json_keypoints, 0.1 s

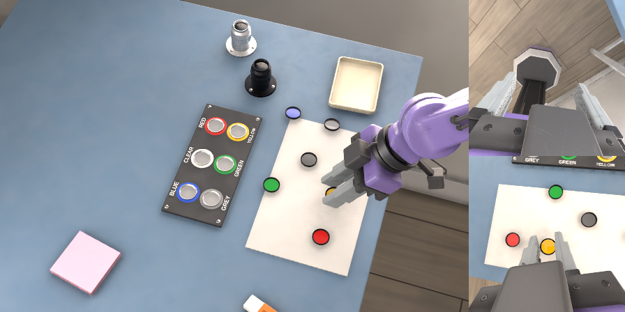R 515 -353 37, 52 -21 -83, -38 -93 0, 26. L 404 -40 172, 0 0 -100, 0 -100 0, 94. Camera 874 168 1077, -19 -51 -84, -93 37 -1
{"right": {"points": [452.8, -327.4, 137.1, 523.4, -331.3, 37.5, 506.0, -374.1, 37.5]}, "left": {"points": [403.9, -40.0, 291.6, 404.1, -97.1, 171.6, 403.9, 16.9, 171.6]}}

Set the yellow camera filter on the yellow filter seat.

{"right": {"points": [479.6, -375.8, 150.7, 549.2, -383.9, 51.0, 532.3, -422.0, 51.0]}, "left": {"points": [404.2, -40.5, 291.4, 404.3, -97.5, 171.4, 404.2, 16.5, 171.4]}}
